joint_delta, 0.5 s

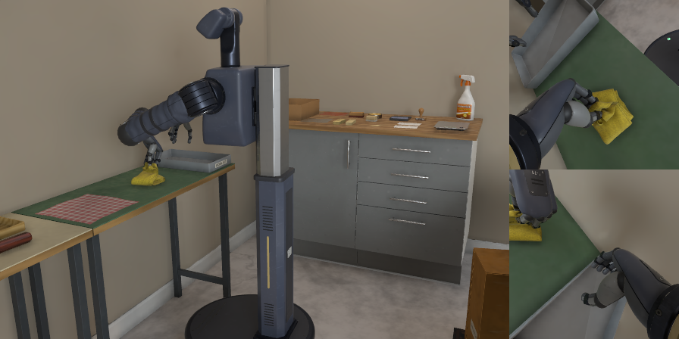R joints 10 73 -14 120 63 -59 19, 473 -345 138, 0 1 -100, 96 28 0, 58, tips 15 10 124, 21 83 125, 4 83 125, -13 84 122, -28 85 109. L joints 65 -3 -75 69 67 -85 -32, 487 -103 71, 6 41 -91, 14 90 41, 3, tips 16 -37 125, 22 -55 126, 4 -55 126, -13 -47 121, -28 -49 110. Torso joints 709. Base. Camera -706 1667 585, 36 -90 -25, -93 -37 -2

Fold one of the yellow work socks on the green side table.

R499500500500501501500501t500500500i500500500m500500500r500500500l500500500 L528464405440553575490497t501478491i498514494m500507497r501500500l500500500 B500500500
